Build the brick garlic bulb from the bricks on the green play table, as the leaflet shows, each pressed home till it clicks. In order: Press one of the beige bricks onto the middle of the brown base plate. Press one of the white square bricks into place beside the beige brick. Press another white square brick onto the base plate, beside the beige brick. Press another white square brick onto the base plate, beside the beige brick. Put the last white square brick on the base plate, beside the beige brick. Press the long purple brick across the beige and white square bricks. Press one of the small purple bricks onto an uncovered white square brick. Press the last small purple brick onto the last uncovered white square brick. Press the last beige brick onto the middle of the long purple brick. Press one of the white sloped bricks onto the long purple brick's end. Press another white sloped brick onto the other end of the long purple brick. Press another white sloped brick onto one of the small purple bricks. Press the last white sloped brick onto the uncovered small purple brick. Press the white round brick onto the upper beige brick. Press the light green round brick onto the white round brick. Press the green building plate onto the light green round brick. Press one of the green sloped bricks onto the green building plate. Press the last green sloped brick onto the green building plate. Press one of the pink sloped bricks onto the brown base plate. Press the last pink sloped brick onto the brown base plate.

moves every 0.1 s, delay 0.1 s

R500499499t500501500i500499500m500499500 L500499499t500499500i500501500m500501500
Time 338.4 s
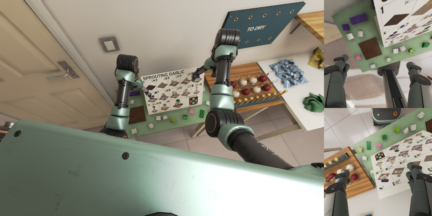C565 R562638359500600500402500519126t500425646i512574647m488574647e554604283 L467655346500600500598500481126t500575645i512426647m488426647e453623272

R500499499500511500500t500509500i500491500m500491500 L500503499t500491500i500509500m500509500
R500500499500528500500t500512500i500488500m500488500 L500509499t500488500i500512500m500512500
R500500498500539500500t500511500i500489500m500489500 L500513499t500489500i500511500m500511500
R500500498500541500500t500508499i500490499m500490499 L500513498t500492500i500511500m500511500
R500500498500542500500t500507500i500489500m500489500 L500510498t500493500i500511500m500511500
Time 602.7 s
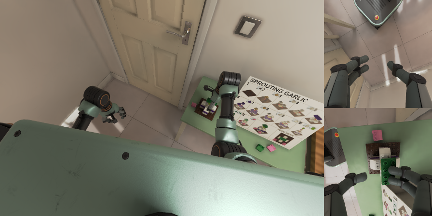C565 R575669338501600502552498586041t500469629i512528629m488528629e561621260 L438665314500600500414500448041t500530646i512471647m488472646e408618242

Ri500502502m500502502
R499505497
R499501497i500503503m500503503
R500499498i500503503m500503503
R500499498498499501500
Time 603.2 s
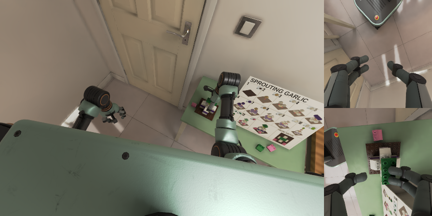C565 R575669338501600502552498586042t500469629i512528630m488528630e561621259 L438665314500600500414500448041t500530646i512471647m488472646e408618242

hold
Rm500502502
Rm500502501
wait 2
R500491500
R500481500
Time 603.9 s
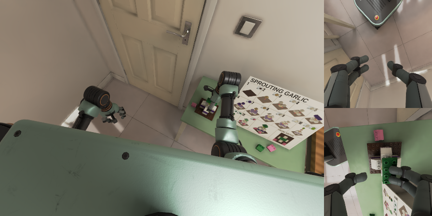C565 R575669337500600500551500586043t500469629i512530631m488529631e561621259 L438665314500600500414500448041t500530646i512471647m488472646e408618241

R501476500i500500499m500500499
R501478498i500499499m500499499
R500485498m500498499
hold
hold
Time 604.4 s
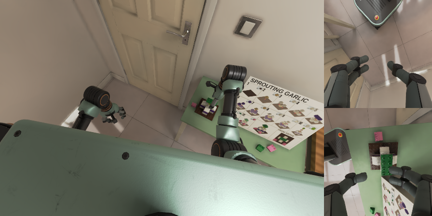C565 R575659337500600500551500586043t500469629i512530631m488530631e561620261 L438665314500600500414500448041t500530646i512471647m488472646e408618241

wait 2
Rt500500501
Rt500496506i500505505m500505505
Rt500486513i500519514m500519514
Rt500466516i500534516m500535516
Rt500466511i500537510m500538510
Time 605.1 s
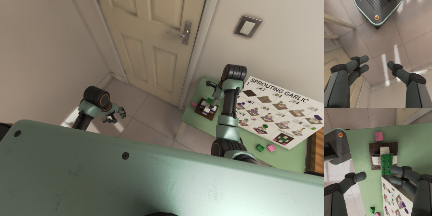C565 R575659337500600500551500586054t500465635i512536637m488535637e561620261 L438665314500600500414500448041t500530646i512471647m488472646e408618241

Rt500474504
Rt500484499i500512499m500512499
Rt500492499
hold
R501500498500501500500t500504500i500496500m500496500
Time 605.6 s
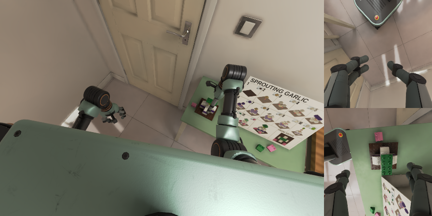C565 R575659337500600500551500586126t500425646i512573647m488573647e561620261 L438665314500600500414500448041t500530646i512471647m488472646e408618241

R506501493500503500500t500512500i500488500m500488500
R512502487500506500500i500488500m500488500
R516503481500509500500t500510500i500489500m500489500
R520504477500512500500t500507500i500489500m500489500
R523505473500515500500t500506500i500489500m500489500
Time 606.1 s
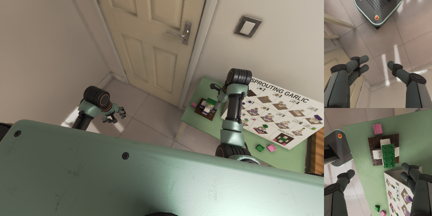C565 R580661331500600500560500580104t500438646i512559647m488559647e564622257 L438665314500600500414500448041t500530646i512471647m488472646e408618241

R526506471500519501500t500505500i500489500m500489500
R529507468500522501500t500506499i500489500m500489500
R531507467500524500500t500507499i500488500m500489500
R532508468500526500500t500508500i500488500m500489500
R533509468500528500500t500509500i500488500m500488500
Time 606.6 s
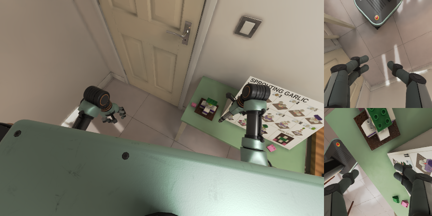C565 R595664315500600500586500551077t500448645i512542647m488543647e581624241 L438665314500600500414500448041t500530646i512471647m488472646e407618241

R534509470500529500500t500509500i500490500m500489500
R535510471500529500500t500509500i500495500m500495500
R536511473500529500500t500509500i500496500m500496500
R536512473500529500500t500511500
R536512474500528500500t500502499i500496499m500496499
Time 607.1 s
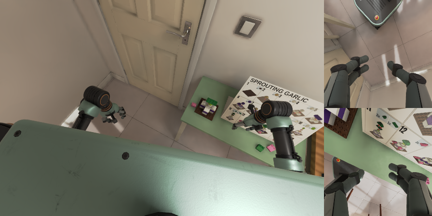C565 R614670300500600499600500500054t500461646i512531647m488532647e603615223 L438665314500600500414500448041t500530646i512471647m488472646e407618241

R536512475500528500500t500506499i500493499m500492499
R537512475500527500500t500502500i500499500m500499500
R535511475500525500500t500508499i500496499m500496499
R534511476500522499500t500503500i500503500m500503500
R530510478501518499500t500501500
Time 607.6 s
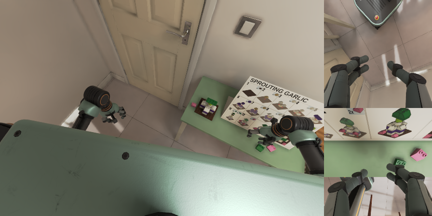C565 R633677287499600499588500452040t500469645i512527646m488527646e618601212 L438665314500600500414500448041t500530646i512471647m488472646e407618241

R526509480501515500500
R522509483500513500500
R517509488500509500500
R512509491500507500500
R506505495
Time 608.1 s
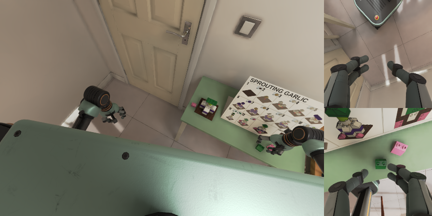C565 R645683279499600500574501433043t500469645i512529646m488529646e623594209 L438665314500600500414500448041t500530646i512471647m488472646e407618242

R501501498
hold
hold
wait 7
R500508500500501499500
R500517501500502499500
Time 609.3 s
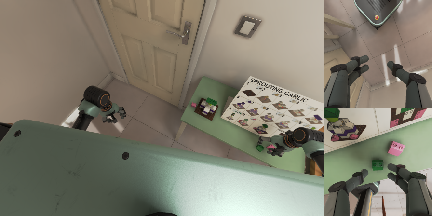C565 R647684278500600500573500431043t500469645i512529646m488529646e623594209 L438665314500600500414500448041t500530646i512471647m488472646e407618241

R499518501
R499514500
R499509499
R499505499
R500501500
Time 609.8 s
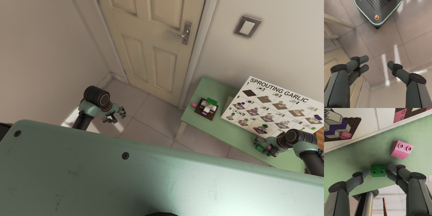C565 R646692278500600500572500430043t500469645i512529646m488529646e617601211 L438665314500600500414500448041t500530646i512471647m488472646e407618241

hold
R499499499
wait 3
Rt500504500i500496500m500496500
hold
Rt500504500m500496500
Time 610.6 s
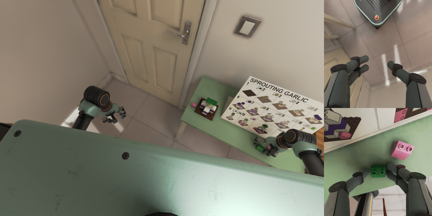C565 R646693278500600500572500430040t500471645i512528646m488528646e617602212 L438665314500600500414500448041t500530646i512471647m488472646e407618241

Rt500504500i500496500m500496500
Rt500504500i500496500m500496500
Rt500504500m500496500
Rt500504500i500496500m500496500
Rt500499500i500496500m500496500
Rt500504499i500498499m500497499
